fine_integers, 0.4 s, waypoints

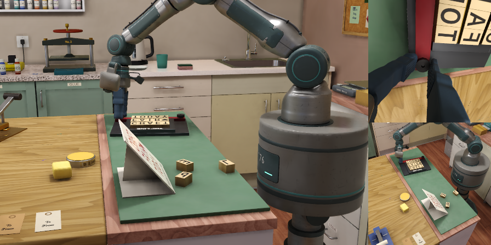R 571 -361 45, 9 18 -98, 42 88 20, 26. Base. Camera 817 1267 429, -28 -93 -24, -96 29 0
57090,-36054,4513,6828,30020,3024,2568,0,0,0

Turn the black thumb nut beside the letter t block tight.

57819,-36885,4452,19137,23031,2411,1612,4,-12,-1
